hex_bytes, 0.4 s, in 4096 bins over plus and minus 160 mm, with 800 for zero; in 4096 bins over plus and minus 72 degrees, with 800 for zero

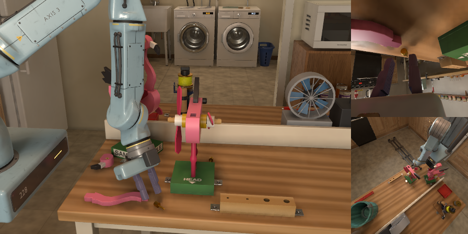R -54 483 745, 34 86 -37, 73 0 68, 28. Base. Camera 518, 0 37 93, 100 1 0

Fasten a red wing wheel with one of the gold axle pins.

7FD7E2903800800800C4E800800800
